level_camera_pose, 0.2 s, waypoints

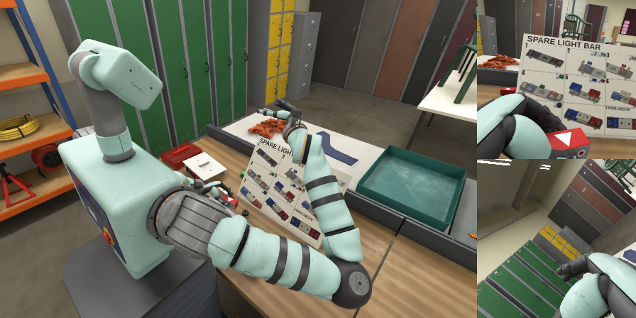R 90 289 678, -76 -12 64, 64 4 77, 81, tips 13 -10 103, 18 89 104, 3 90 105. L -41 644 655, 71 62 -34, -43 0 -90, 21, tips 13 -21 105, 18 -54 106, 4 -55 105. Base. Camera 806, -1 57 82, 100 1 0
R523572419424488564564504577081t500500500i500500500m500500500 L490661414571562466457500410021t500500500i500500500m500500500 B500500500

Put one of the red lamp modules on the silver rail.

R523572419424488564564505576081 L491665401565562457445500417006t502486496i499511497m500503499
